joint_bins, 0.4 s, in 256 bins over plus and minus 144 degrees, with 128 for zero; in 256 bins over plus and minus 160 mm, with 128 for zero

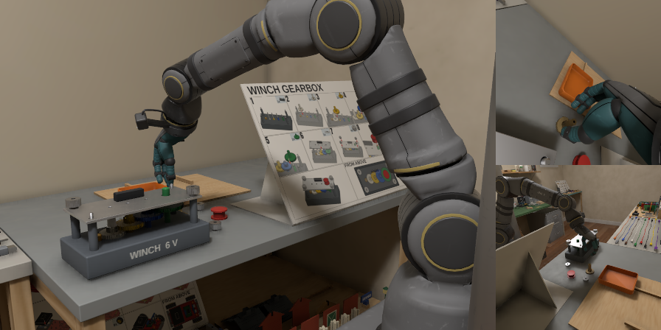R joints -33 19 -26 92 -12 38 35, 569 67 87, -1 1 -100, 96 -28 -1, 33, tips 13 17 105, 21 62 105, 5 62 106. Torso joints 387. Base. Camera -160 508 290, 73 -65 -20, -67 -75 -1

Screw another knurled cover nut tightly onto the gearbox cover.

133 134 126 126 130 126 132 104 128 128 128 128 128 128 128 128 128 128 128 128 128
